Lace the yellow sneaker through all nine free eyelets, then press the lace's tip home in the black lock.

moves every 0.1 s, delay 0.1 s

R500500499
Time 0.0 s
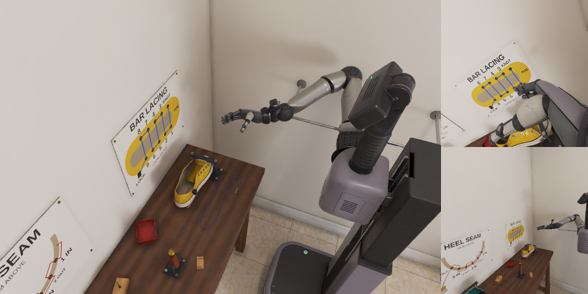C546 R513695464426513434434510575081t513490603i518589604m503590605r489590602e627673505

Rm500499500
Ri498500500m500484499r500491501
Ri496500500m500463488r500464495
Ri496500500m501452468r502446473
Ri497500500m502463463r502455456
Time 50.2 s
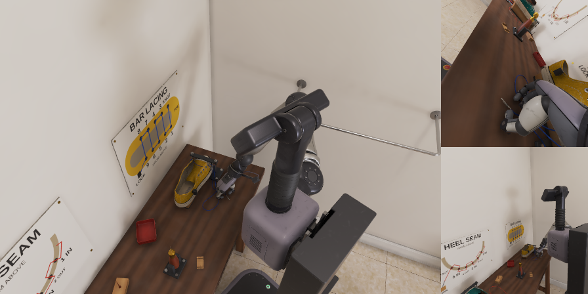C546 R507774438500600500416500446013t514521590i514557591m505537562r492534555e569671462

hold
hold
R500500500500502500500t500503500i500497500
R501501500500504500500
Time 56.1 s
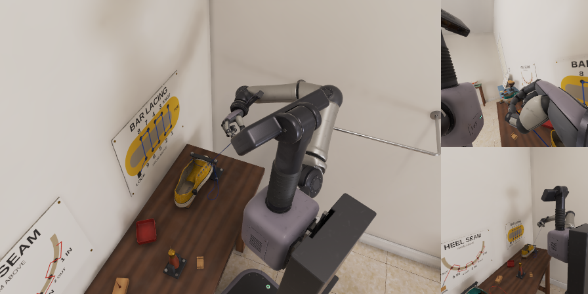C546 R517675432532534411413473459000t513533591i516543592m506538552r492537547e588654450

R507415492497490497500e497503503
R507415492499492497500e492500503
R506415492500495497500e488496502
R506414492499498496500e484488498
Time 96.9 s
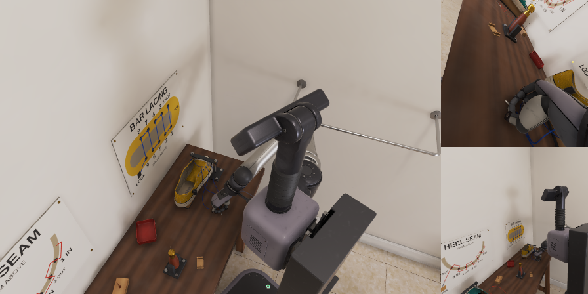C546 R501774419500600500406500466000t515532591i516543592m506538553r491536547e576692464

Rt500495500i499507500m500500501r500500501
Rt499488500i498513500m500499504r500499504
Rt500491500m500500505
Rt500493500i499508499m500500505r500499504
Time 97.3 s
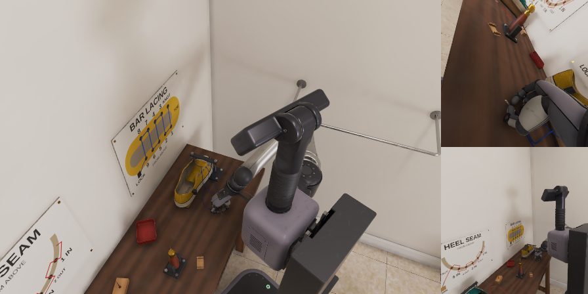C546 R501774419500600500406500466007t514525591i515553592m506537555r491535549e576692464

Rt500498499m500500505r501499504
Rm500500504r501499504
Rm500499504r500499504
hold
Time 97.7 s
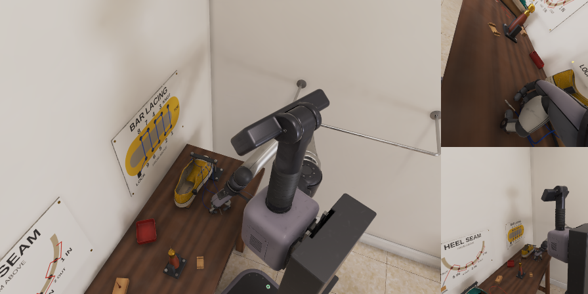C546 R501774419500600500406500466014t514521590i514558591m506537560r492534554e576692464

Rr500500501
hold
hold
hold
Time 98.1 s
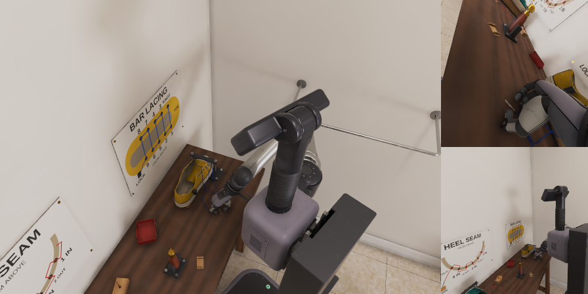C546 R501774419500600500406500466013t514521590i514558591m506536562r492534555e576692464

R499499501
R498497502
R496497505
R496498506
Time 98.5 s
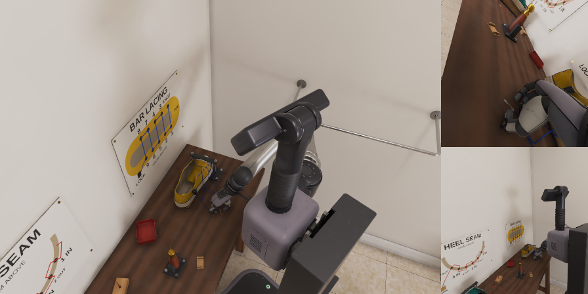C546 R501774420500600500406500466013t514521590i514558591m506536562r492534555e576691464

R496499506
hold
hold
hold
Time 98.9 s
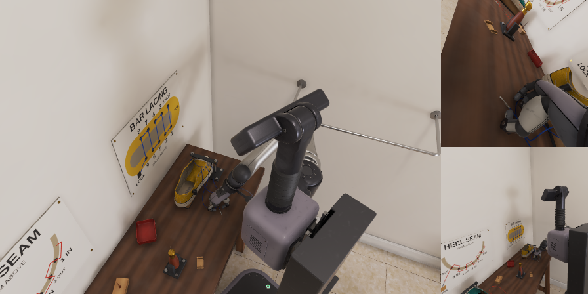C546 R500774422500600500406500466013t514521590i514558591m506536562r492534555e575690464

hold
hold
hold
R500500498501502500500t500501500
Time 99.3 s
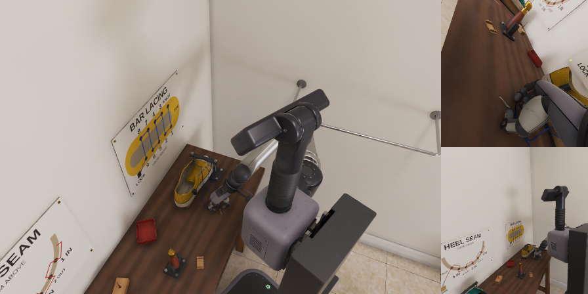C546 R500774422500600500406500466013t514521590i514558591m506536562r492534555e575690464

R501501498501504500500t500504499i500496499m500500499r500500499
R501502498500507500500t500503500i500497500m499500500r499500500
R501502498500508500500t500503499i500497499r500500499
R501502498500508500500t501508497i501493497m500500498r500500498e508514497
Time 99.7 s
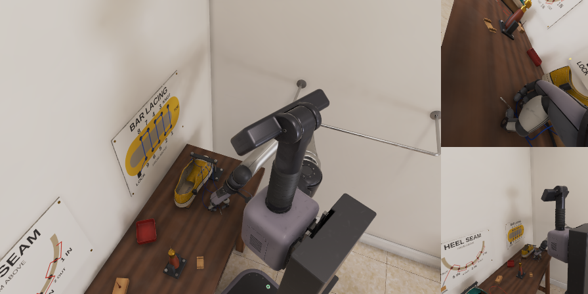C546 R500774422500600500404500472009t514524590i514555591m505536562r491534555e577693463

R501501499501507501500t500499500i500499500m500501500r500500501
Rt500503499i501495499m500500499r500500499
Rt500497502i500502502m500500502r500500502
Rt500502500i500497500m500500501r501500500
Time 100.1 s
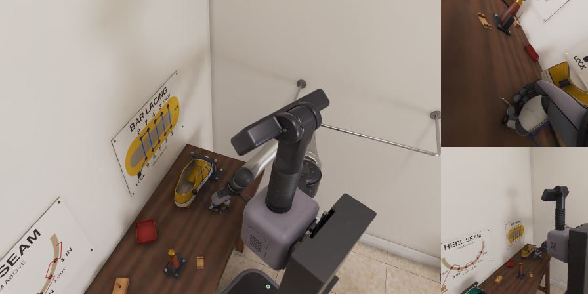C546 R501774421500600501402500479005t515527589i515552590m505536561r491534554e579696463

R500500499t500500502i500499502r500500501
Rt500503501i500496501
Rt500503501i500496501
Rt500504500i500495500
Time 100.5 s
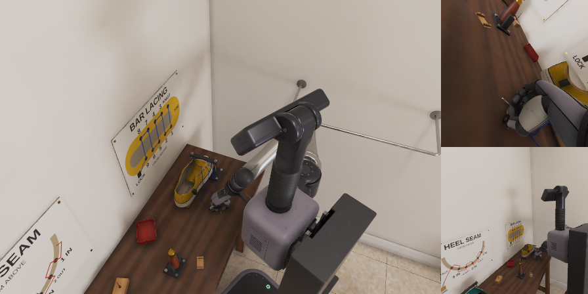C546 R501775421499600501402500479003t515528590i515550592m505536562r492534555e579696463

Rt500504500i501495500
Ri501495500
Rt500503500i501496500
Rt500504500
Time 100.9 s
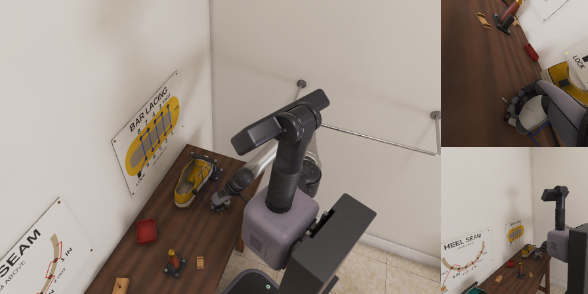C546 R501775421500600501402500479000t515532591i516544592m505536562r491534555e579696463

Rt500504500
Rt501504497i501495496r500500499
Rt502509494i502490493m500500497r500500498
Rt502513490i503486489
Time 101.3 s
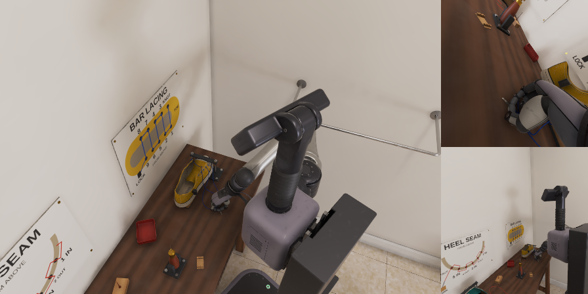C546 R501774421500600501402500479000t515533591i517544592m505536562r491534555e579696463

R499500499r500500498
Rt502514491i503486490m500500497r500500498
Rr500500498
Rm500500497r500500498
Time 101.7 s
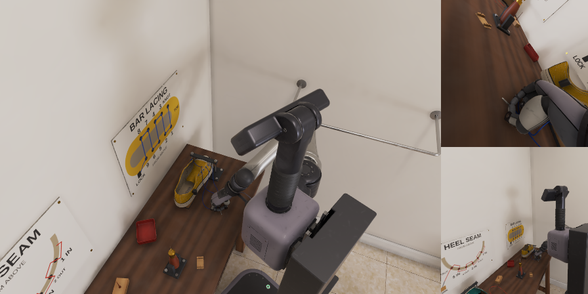C546 R501775421500600501402500479000t514532591i516543592m505537558r491534552e579696463

hold
Rm500500497r500500498
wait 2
Rm500501498r500501498
hold
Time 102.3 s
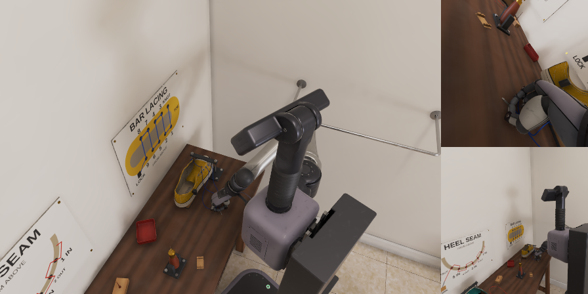C546 R501775421500600501402500479000t515532591i516543592m505537553r491535548e579696463

hold
R497493502
R493486505r500501499
R491477508499502499500
R491473510497505497500
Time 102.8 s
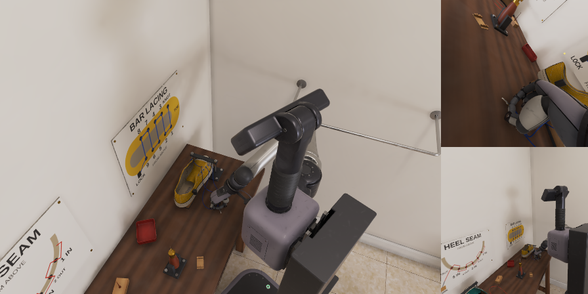C546 R499771423500600500402500479000t515532591i516543592m505538553r491536547e579693463

R496469513492513494500
R501468514488522491500
R504468514484528490500
R504471513483531489500
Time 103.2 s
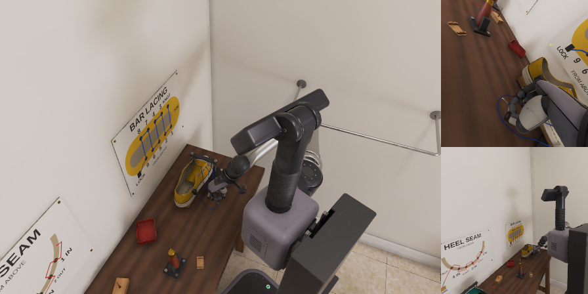C546 R499760427507599487400507501000t515532591i516543592m505538553r491536547e582686462

R502473514484533489500e513493496
R500474514486533488500e505494497
R497476515488533486500
R495479516489533485500
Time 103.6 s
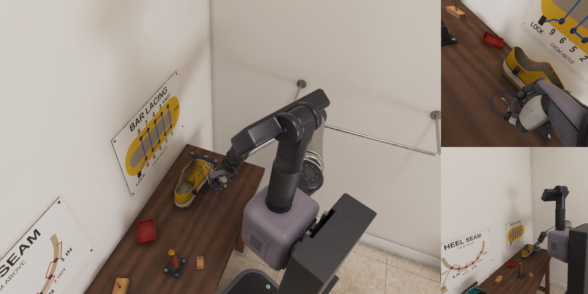C546 R500751432511593465410525536000t515532591i516543592m505538553r491536547e585683461

R491481517491534484500
R489484517492534484500
R488486518495534484500
R487488518496535485500
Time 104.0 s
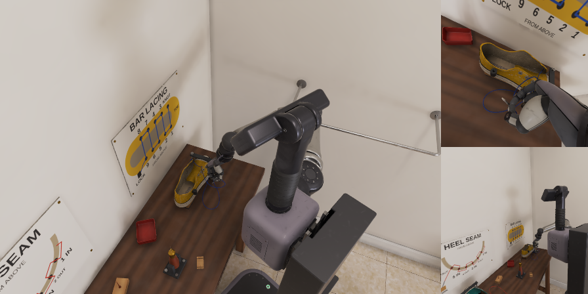C546 R496745438511586451438545565000t515532591i516543592m505538553r491536547e578678462

R486489519499535485500
R486489518501535486500
R486489518504535487500
R485488518507536488500e469487498
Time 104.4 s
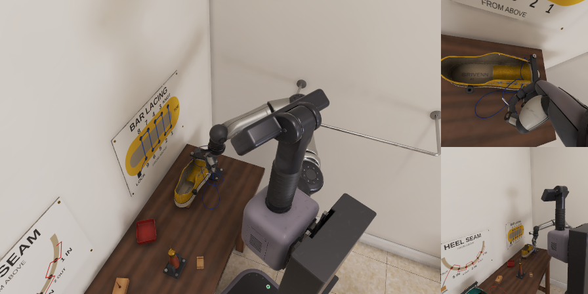C546 R492741444504585447479552583000t515532591i516543592m505538553r491536547e567672462

R485488518510535489500
R485490516513534490500
R484494516517532492500
R483499515520531494500
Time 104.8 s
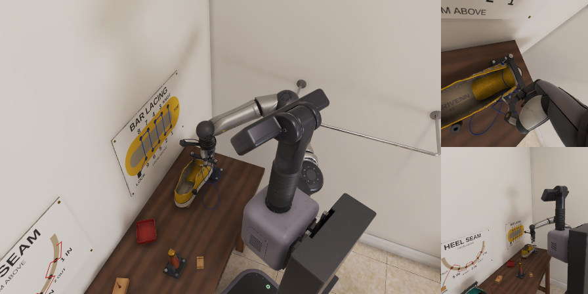C546 R486738451495592460522540589000t515532591i516543592m505538553r491536547e555667461

R482503514523529496500
R482505513523525498500
R485507510520519499500
R490509507515513500500
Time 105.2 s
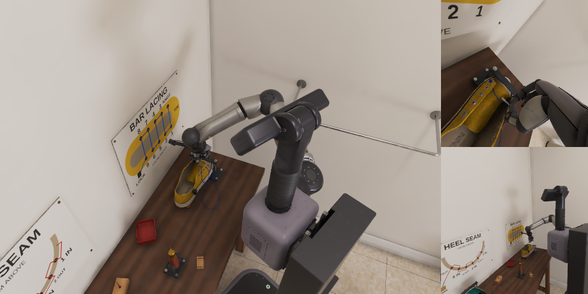C546 R480740457491599487550516585000t515532591i516543592m505538553r491536547e541665456

R495512504509508500500
R498513501
R499509499
hold
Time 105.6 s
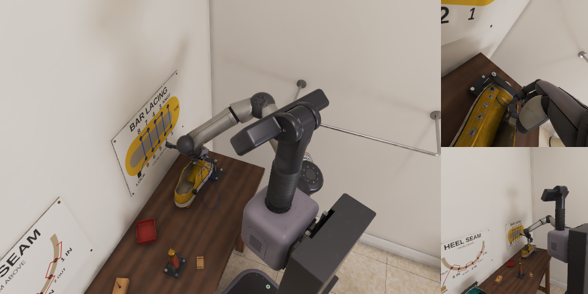C546 R479744459490599496556509582000t515532591i516543592m505538553r491536547e536667455

R500501499
hold
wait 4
R500500499
R500502499501500501500
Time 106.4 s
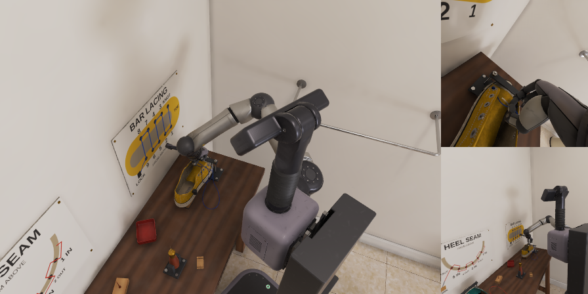C546 R479744459490599496556509582000t515532591i516543592m505538553r491536547e536667455

R500504499
R500505498501500502500
R500506498
R500506499
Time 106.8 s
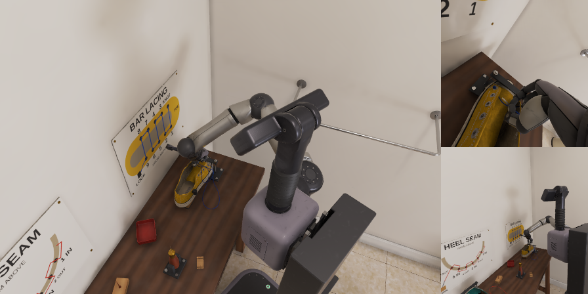C546 R478746459488599497556509582000t515532591i516543592m505538553r491536547e536668455

R500506499501500501500
R500506499501500502500
R500506499
R500505499
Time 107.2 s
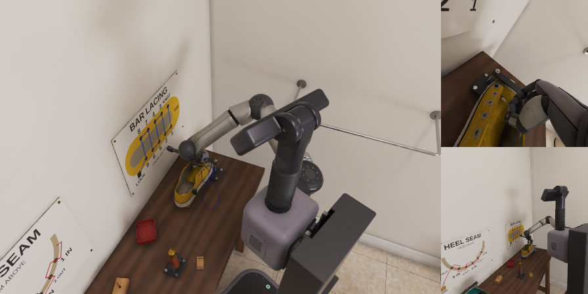C546 R478749459487599497556510582000t515532591i516543592m505538553r491536547e536669456

R499504500501501501500
R497502500
R496501501
R495500502
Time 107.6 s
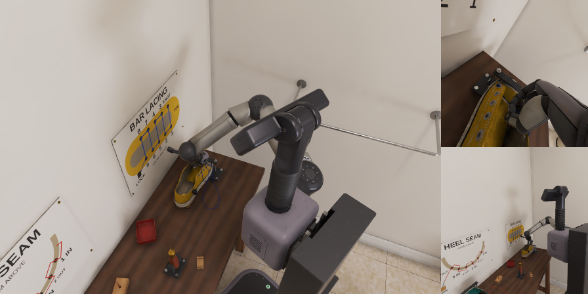C546 R478750459486599498556510582000t515532591i516543592m505538553r491536547e535669455

R494499502
R494499502
R494499502501500502500
R496500501502500505500
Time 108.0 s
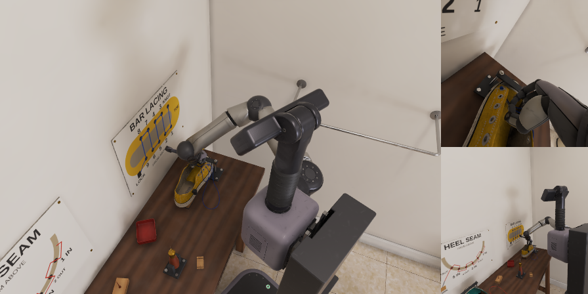C546 R476750460485599498556510582000t515532591i516543592m505538553r491536547e534670455

R501498498500500500500
hold
hold
R501499499
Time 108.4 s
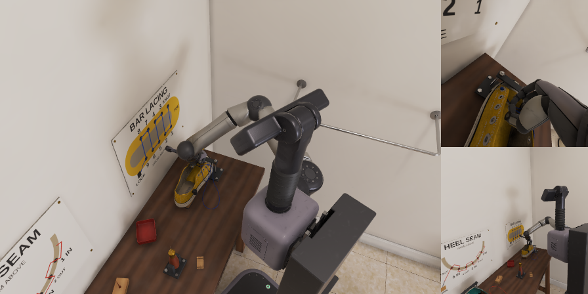C546 R476750460485599498556510582000t515533591i516543592m505538553r491536547e534670455

hold
hold
R504498497
R507497495
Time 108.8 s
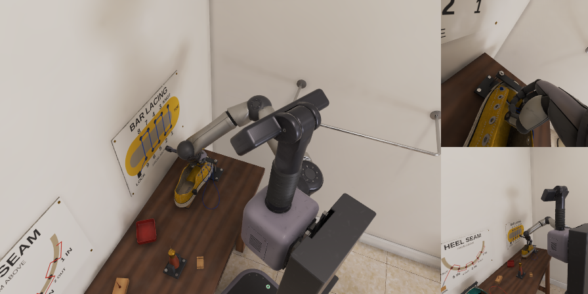C546 R476750460485599498556510582000t515533591i516543592m505538553r491536547e534670455

R507492495499499498500
R505488497498499497500
R503486499498499496500
R502487500498500497500
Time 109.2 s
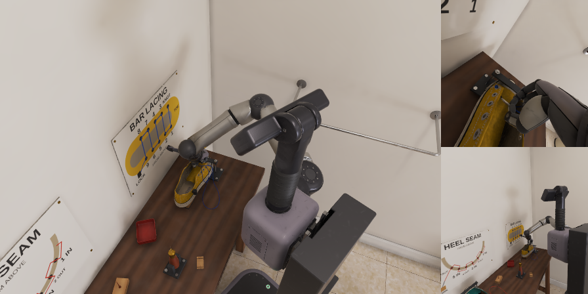C546 R478746459488599496556510582000t515533591i516543592m505538553r491536547e536668455

R501491500499500498500
hold
hold
hold
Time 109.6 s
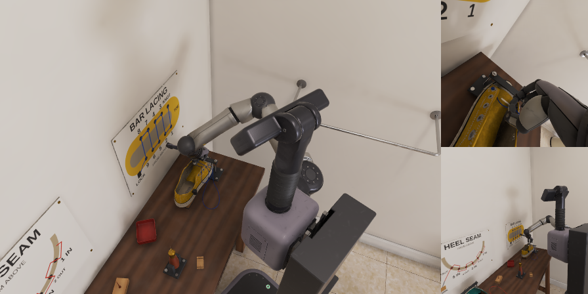C546 R479744459490599495556510582000t515533591i516543592m505538553r491536547e537667455

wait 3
R500500499
R500502498501500501500
R500504498501500502500
R500505498502500502500
R500506499502500503500
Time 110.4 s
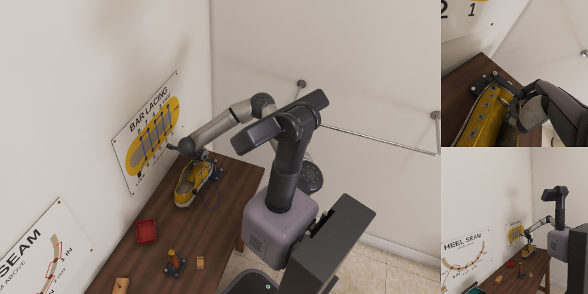C546 R479746459488599496556510582000t515533591i516543592m505538553r491536547e537667455

R500506498502500503500
R500506498502500503500
R500506498502500503500
R499505499
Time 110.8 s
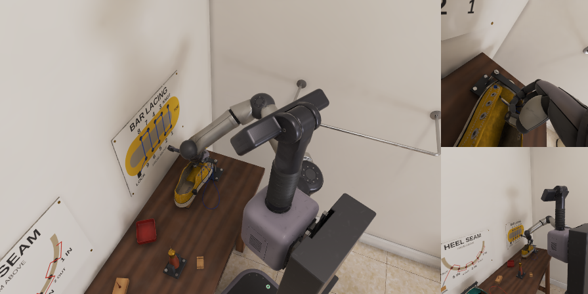C546 R479748459485599499555510583000t515533591i516543592m505538553r491536547e537668456

R499504499501500502500
R498503500501500502500
R497502500
R495501501
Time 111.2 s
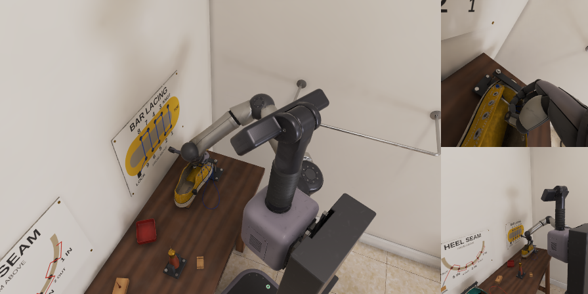C546 R478749459482598500555510583000t515533591i516543592m505538553r491536547e536669456

R494500502
R494500502
R495500502
R495500502501500502500
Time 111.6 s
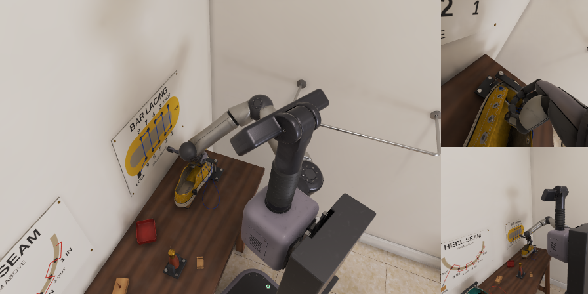C546 R476750460482598500555510583000t515533591i516543592m505538553r491536547e535669455

R496500501503500505500
R497501500504500509500
R500499499499500499500
hold
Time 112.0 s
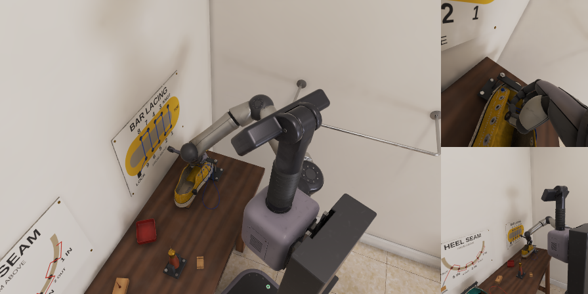C546 R475750460477597502555511583000t515533591i516543592m505538553r491536547e536669456

R500499499498500495500
R500499499
hold
hold
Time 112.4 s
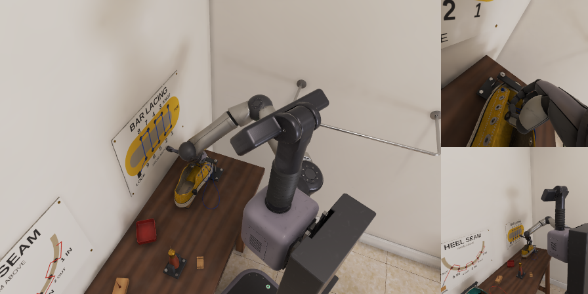C546 R475750460481598500555510583000t515533591i516543592m505538553r491536547e535669455

R505499496
R509498494500500499500
R509493494499500497500
R507488496497500495500
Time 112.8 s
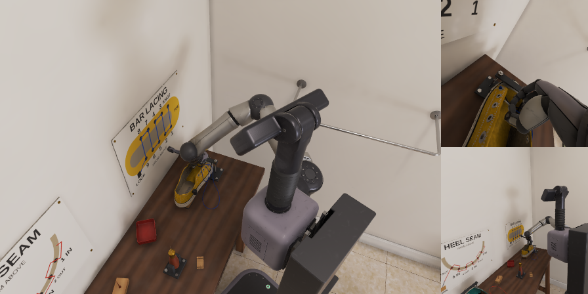C546 R478749459482598500555510583000t515533591i516543592m505538553r491536547e536668456

R503485498497500494500
R501486499497501494500
R500490499498500495500
hold
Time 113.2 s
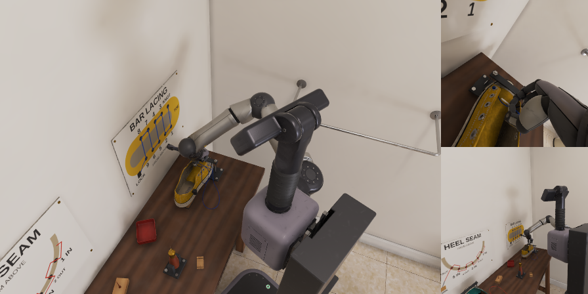C546 R479745459489599496556509582000t515533591i516543592m505538553r491536547e536666455

hold
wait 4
R500500499
R500502499500501501500
R500504498
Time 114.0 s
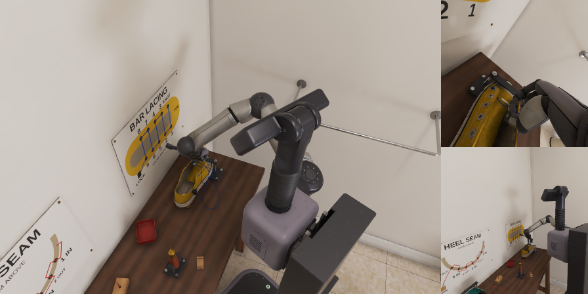C546 R479745459490599496556509582000t515533591i516543592m505538553r491536547e536666455

R501506498
R501506499501500501500
R500506499
R500506499501500502500
